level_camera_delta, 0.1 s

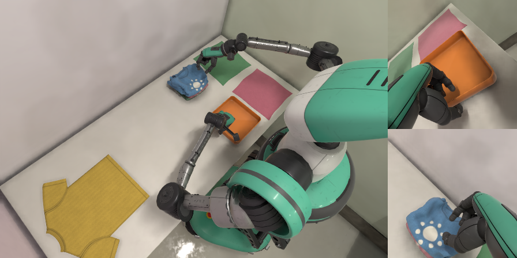R 127 837 768, -21 96 -18, -93 -14 33, 13, tips 15 27 124, 15 67 125, 6 43 74, -10 40 66, -22 39 59. L 236 944 499, 1 100 0, -68 0 -73, 17, tips 15 -24 124, 15 -69 125, 6 -43 74, -10 -41 66, -21 -39 59. Base. Camera 992, 9 88 46, 100 -10 0

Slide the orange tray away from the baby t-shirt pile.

R500500500500500500501t500500500i500499500m500500500r500500500l500500500 L499506499t500500500i500500500m500500500r500500500l500499500 B500500500
